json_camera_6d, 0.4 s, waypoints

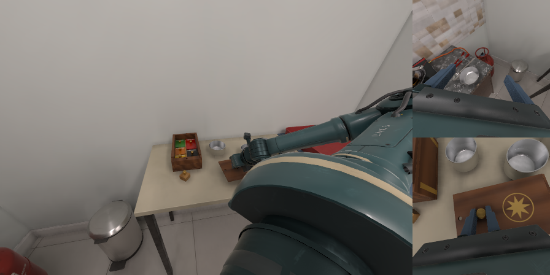R 140 124 633, -15 40 90, 97 -13 21, 21. L -459 177 -117, -73 18 66, 67 0 74, 110. Base. Head -50 31. Camera 496, 0 -86 -51
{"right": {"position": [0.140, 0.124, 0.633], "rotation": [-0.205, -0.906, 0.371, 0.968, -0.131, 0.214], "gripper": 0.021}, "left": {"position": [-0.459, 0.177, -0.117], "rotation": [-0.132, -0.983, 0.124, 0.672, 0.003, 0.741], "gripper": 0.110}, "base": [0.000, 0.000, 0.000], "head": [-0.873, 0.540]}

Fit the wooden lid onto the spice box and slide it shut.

{"right": {"position": [0.120, 0.080, 0.592], "rotation": [-0.425, -0.859, 0.285, 0.852, -0.273, 0.447], "gripper": 0.000}, "left": {"position": [-0.459, 0.177, -0.117], "rotation": [-0.133, -0.983, 0.124, 0.672, 0.003, 0.741], "gripper": 0.110}, "base": [0.000, 0.000, 0.000], "head": [-0.873, 0.541]}
